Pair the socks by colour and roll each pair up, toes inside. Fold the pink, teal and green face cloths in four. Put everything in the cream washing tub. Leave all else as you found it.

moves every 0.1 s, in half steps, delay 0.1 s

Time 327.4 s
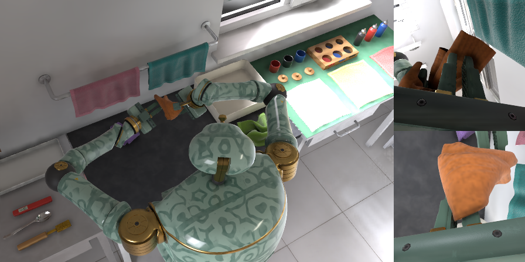C556 R497791471457586527439450562008e586769477 L482793483571495570437450560009e410766387

L499534503
L501534497
L500534496
L499534492
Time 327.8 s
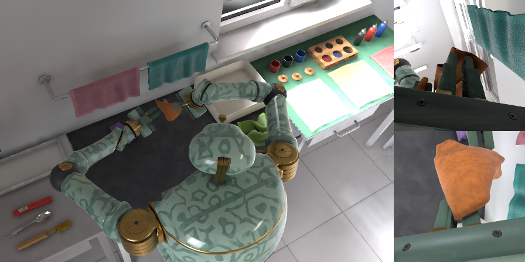C556 R497791471457586527439450562008e586769477 L481800484571495570437450560009e412771388

L497532486
L495528482
L494526479
L495522481
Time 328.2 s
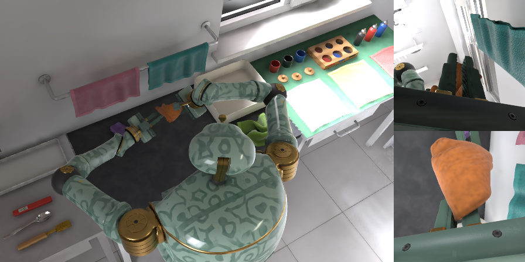C556 R497791471457586527439450562008e586769477 L481807481571495570437450560009e412775387

L496516484
L498508490
hold
hold
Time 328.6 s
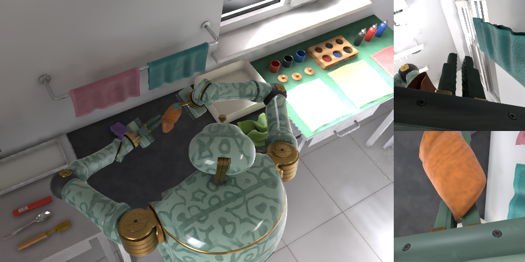C556 R497791471457586527439450562008e586769477 L480811478571495570437450559009e412777385

hold
hold
hold
hold
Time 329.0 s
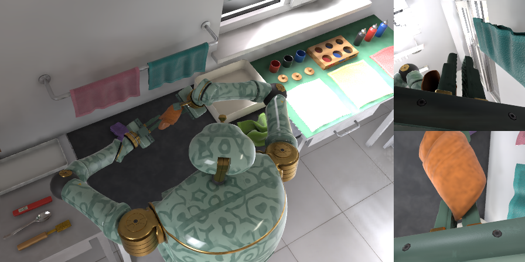C556 R497791471457586527439450562008e586769477 L480811478571495570437450560009e411777385

hold
hold
hold
hold
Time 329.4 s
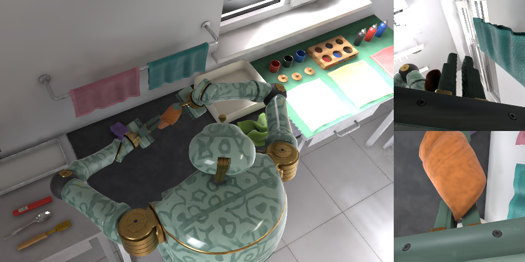C556 R497791471457586527439450562008e586769477 L480811478571495570437450560009e412777385

hold
hold
hold
hold
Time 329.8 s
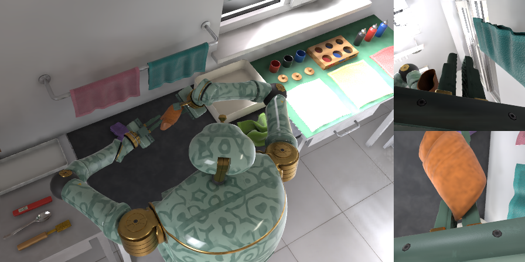C556 R497791471457586527439450562008e586769477 L480811478571495570437450560009e412777385

hold
hold
hold
hold
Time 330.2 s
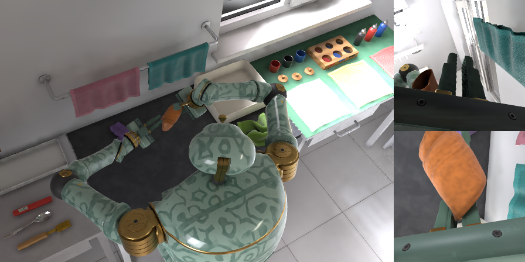C556 R497791471457586527439450562008e586769477 L480811478571495570437450560009e412777385

hold
hold
hold
hold
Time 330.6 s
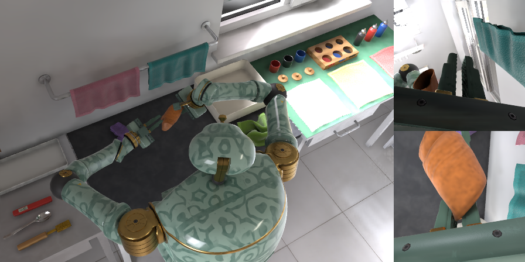C556 R497791471457586527439450562008e586769477 L480811478571495570437450560009e412777385

hold
hold
hold
hold
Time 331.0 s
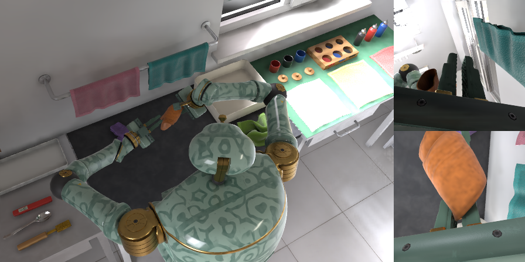C556 R497791471457586527439450562008e586769477 L480811478571495570437450560009e412777385

hold
hold
hold
L495496491
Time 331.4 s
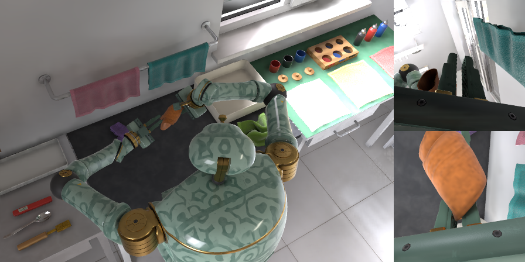C556 R497791471457586527439450562008e586769477 L480811478571495570437450560009e412777385

L487494483
L479490472502500499500
L471488464502502499503
L465480453
